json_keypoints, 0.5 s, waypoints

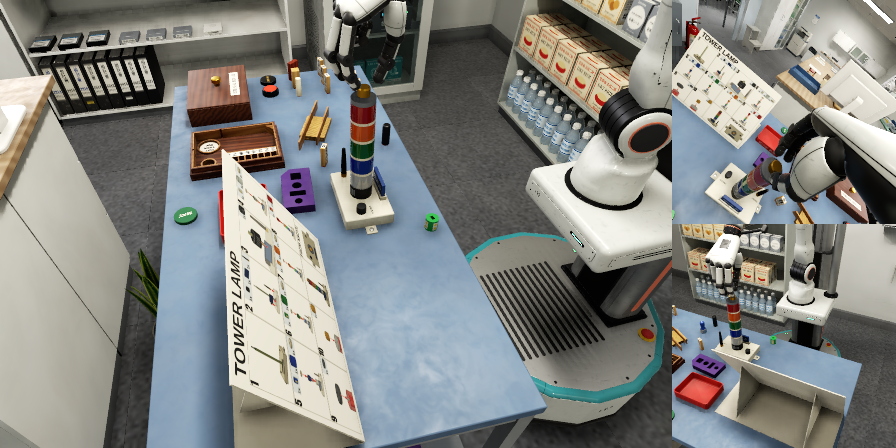R 628 -102 315, 4 1 -100, 100 8 4, 29, tips 21 42 177, 34 92 178, 9 92 178, -14 57 94, -30 56 85. Base. Camera 862 634 710, -16 -68 -71, -97 24 -2
{"arm": {"points": [623.2, -103.1, 435.2, 603.3, -103.6, 314.4, 651.7, -99.7, 316.2], "thumb": [21.2, 41.6, 176.9], "index": [33.6, 91.5, 177.8], "middle": [9.1, 91.5, 177.9], "ring": [-14.1, 57.1, 93.7], "little": [-30.1, 55.5, 84.6]}, "base": [0.0, 0.0, 0.000]}

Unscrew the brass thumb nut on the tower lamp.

{"arm": {"points": [623.4, -95.3, 436.7, 607.1, -86.8, 315.6, 649.3, -111.8, 318.1], "thumb": [21.5, 42.3, 176.9], "index": [33.5, 91.6, 178.2], "middle": [9.1, 92.3, 178.2], "ring": [-14.2, 57.3, 93.5], "little": [-30.5, 55.6, 84.3]}, "base": [-0.2, 0.2, 0.000]}
